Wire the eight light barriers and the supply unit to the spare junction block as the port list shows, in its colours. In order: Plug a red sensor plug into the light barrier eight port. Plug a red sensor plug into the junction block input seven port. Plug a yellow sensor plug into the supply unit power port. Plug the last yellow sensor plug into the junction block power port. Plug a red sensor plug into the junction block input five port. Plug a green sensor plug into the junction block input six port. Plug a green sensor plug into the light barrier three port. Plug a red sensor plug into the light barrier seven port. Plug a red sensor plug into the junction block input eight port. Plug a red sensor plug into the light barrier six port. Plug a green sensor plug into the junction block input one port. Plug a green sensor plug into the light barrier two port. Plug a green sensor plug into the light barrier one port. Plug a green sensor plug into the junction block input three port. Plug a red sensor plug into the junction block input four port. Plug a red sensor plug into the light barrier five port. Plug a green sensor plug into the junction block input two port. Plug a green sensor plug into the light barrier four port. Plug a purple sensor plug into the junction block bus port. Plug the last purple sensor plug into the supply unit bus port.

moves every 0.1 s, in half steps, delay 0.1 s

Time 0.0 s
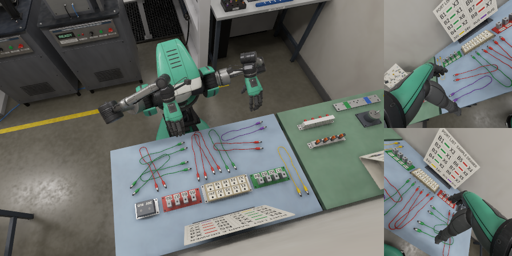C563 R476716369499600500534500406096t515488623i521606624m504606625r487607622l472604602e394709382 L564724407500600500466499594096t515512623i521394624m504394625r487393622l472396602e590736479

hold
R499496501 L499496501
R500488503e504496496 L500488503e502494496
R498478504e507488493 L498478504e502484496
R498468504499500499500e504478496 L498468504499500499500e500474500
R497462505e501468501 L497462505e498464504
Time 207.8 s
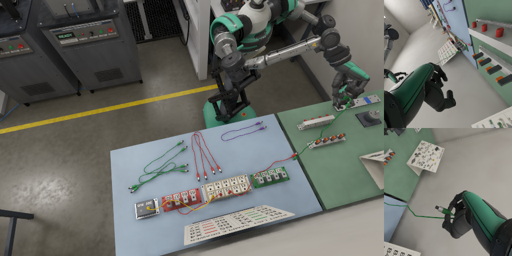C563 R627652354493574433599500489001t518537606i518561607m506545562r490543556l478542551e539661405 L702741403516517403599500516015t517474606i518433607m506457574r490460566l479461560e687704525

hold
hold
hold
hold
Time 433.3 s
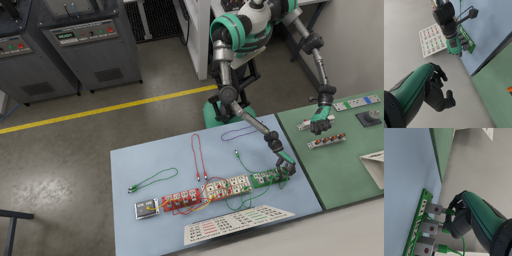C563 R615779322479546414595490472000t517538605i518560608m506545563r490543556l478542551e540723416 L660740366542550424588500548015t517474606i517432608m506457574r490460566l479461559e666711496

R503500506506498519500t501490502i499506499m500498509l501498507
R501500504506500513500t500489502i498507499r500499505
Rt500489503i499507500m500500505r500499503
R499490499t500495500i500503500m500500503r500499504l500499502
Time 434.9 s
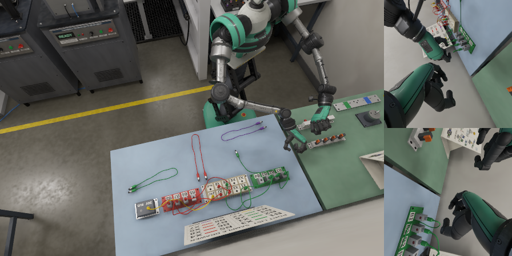C563 R622756346480568430596500472014t517526606i517568608m506544574r490540566l479539560e528711409 L660740366542550424588500548015t517474606i517432608m506457574r490460566l479461559e666711496

hold
B500495500
B501485500
B502474500
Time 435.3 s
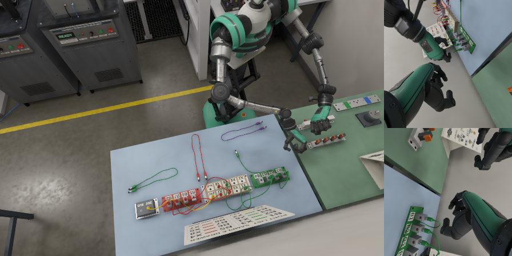C563 R621755345480568430596500472014t517526606i517568608m506544574r490540566l479539560e526711407 L659740365542550424588500548015t517474606i517432608m506457574r490460566l479461559e664711494

R492502494 B503465500
B504456500
B505449500
B505444500
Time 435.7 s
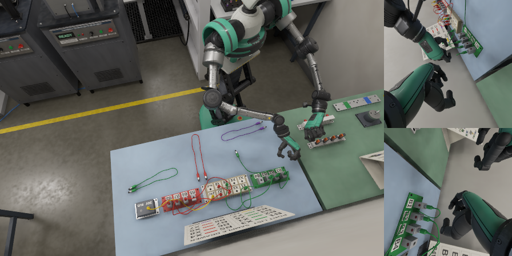C563 R608755332480568430596500472014t517526606i517568608m506544574r490540566l479539560e513711395 L646740352542550424588500548015t517474606i517432608m506457574r490460566l479461559e651711482

B505442499
B505441499
B505443500
B504446500
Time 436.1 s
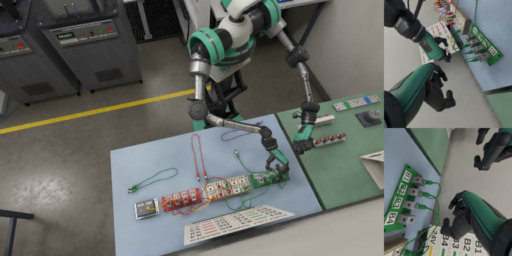C563 R590756315480568430596500472014t517526606i517568608m506544574r490540566l479539560e496711379 L628740336542550424588500548015t517474606i517432608m506457574r490460566l479461559e634711466

B504451500
B503459500
B503468500
B502479499
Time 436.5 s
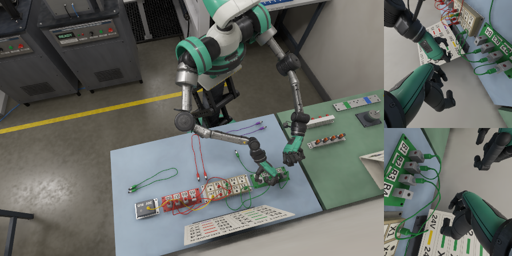C563 R577756303480569430596500472014t517526606i517568608m506544574r490540566l479539560e483711367 L615740323542550424588499548015t517474606i517432608m506457574r490460566l479461559e621711454

B501490500
hold
hold
hold
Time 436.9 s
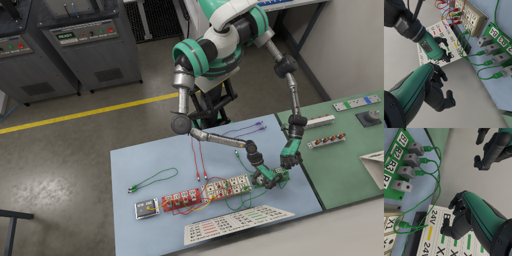C563 R576755302480568430596500472014t517526606i517568608m506544574r490540566l479539560e481711365 L614740322542550424588500548015t517474606i517432608m506457574r490460566l479461559e619711452

hold
hold
R495500507506498497500
R495498518513494496500t500498500i500502500
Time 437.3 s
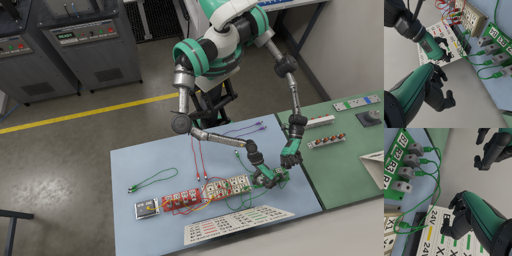C563 R575756302480569431596500473014t517526606i517568608m506544574r490540566l479539560e481711365 L613740322542550424588500548015t517474606i517432608m506457574r490460566l479461559e619711452

R490496533523488496500
R483496547532484493500
R477500558541480492500
R474506567551476492500
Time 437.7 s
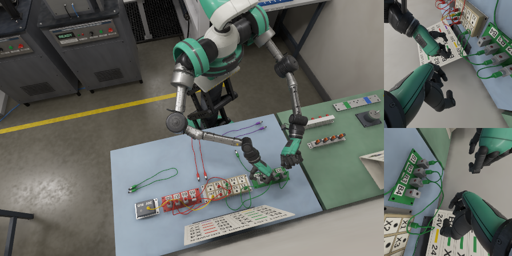C563 R573756312490583445599501483017t517524606i517570608m506544574r490540566l479539560e473707365 L614740322542550424588500548015t517474606i517432608m506457574r490460566l479461559e619711452

R473510569556474493500
R473514569555474496500
R475522568555476499500
R476530567557476500500
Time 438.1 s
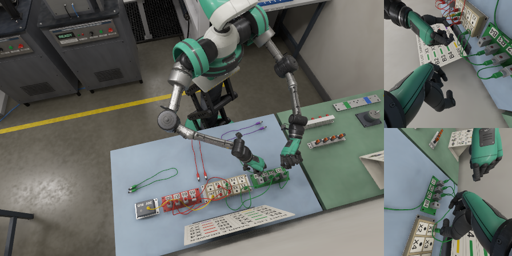C563 R567760327499598480600501501017t517524606i517570608m506544574r490540566l479539560e466704365 L614740322542550424588500548015t517474606i517432608m506457574r490460566l479461559e619711452

R477538561556474503500
R480546556555474504500
R483556547555474507500
R486564542555474510500
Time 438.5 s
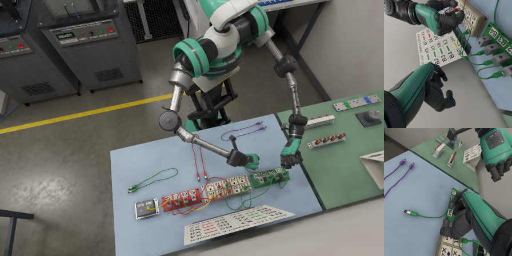C563 R563769340496598518598501519017t517524606i517570608m506544574r490540566l479539560e471709366 L613740322542550424588500548015t517474606i517432608m506457574r490460566l479461559e619711452

R491560532548478511500
R494552524539482511500
R498540515529486509500
R498526510518490505500
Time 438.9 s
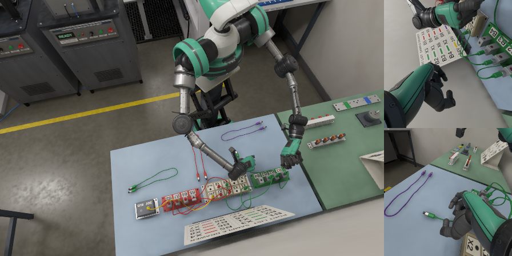C563 R561780346485588544595500532017t517524606i517570608m506544574r490540566l479539560e486715367 L614740322542550424588500548015t517474606i517432608m506457574r490460566l479461559e619711452

R498512504508496503500
hold
hold
hold
R497506508
